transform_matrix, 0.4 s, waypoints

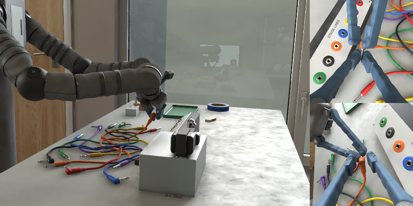R 629 -209 100, 18 79 -59, 80 -47 -38, 25. L 635 -174 79, 14 -75 -64, -94 10 -33, 4. Camera 477 -1558 388, 11 98 -18, 99 -11 2
right matrix: 0.574 0.798 0.183 0.629 0.403 -0.470 0.785 -0.209 0.712 -0.377 -0.592 0.100; gripper: 0.025
left matrix: -0.311 -0.940 0.141 0.635 -0.648 0.101 -0.755 -0.174 0.695 -0.327 -0.640 0.079; gripper: 0.004

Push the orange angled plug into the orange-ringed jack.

right matrix: 0.585 0.792 0.177 0.631 0.399 -0.471 0.787 -0.204 0.707 -0.389 -0.591 0.096; gripper: 0.000
left matrix: -0.312 -0.940 0.141 0.635 -0.647 0.101 -0.756 -0.174 0.696 -0.327 -0.640 0.079; gripper: 0.000
